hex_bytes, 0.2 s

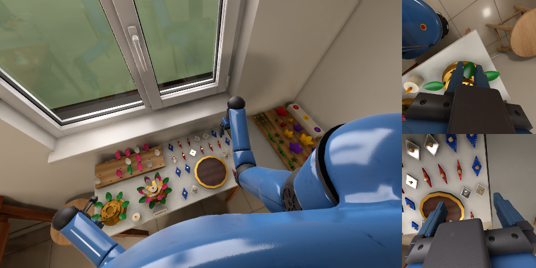R 160 741 507, 0 100 0, 94 0 33, 94. L -488 856 50, -3 100 -5, -93 -1 36, 24. Base. Camera 1705, 0 83 55, 100 0 0

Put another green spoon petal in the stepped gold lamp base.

80080080080080080000080380280A800800800C25800800800
